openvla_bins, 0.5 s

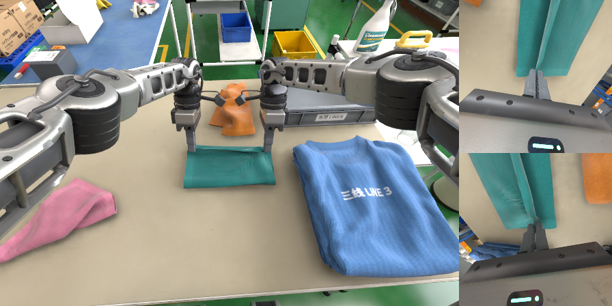R 111 -17 613, -1 87 50, 1 -49 87, 5. L -110 -17 616, -1 87 50, -2 49 -87, 3. Base. Head -3 53. Camera 517, 0 -61 -79

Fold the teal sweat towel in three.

129 128 131 137 128 128 16 128 124 135 150 128 128 2 128 128 128 128 128
